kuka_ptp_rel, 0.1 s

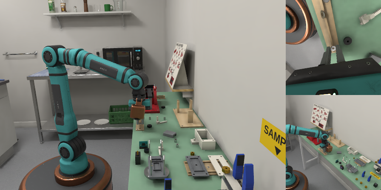R joints 14 -9 116 0 72 66, 541 -117 38, 0 0 -100, 98 19 0, 17. Camera 761 -1204 490, -17 95 -26, 98 17 -3

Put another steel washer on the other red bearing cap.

PTP_REL {A1 -2.15, A2 -0.38, A3 -0.89, A4 -0.01, A5 1.28, A6 2.15}
GRIP(0.0)
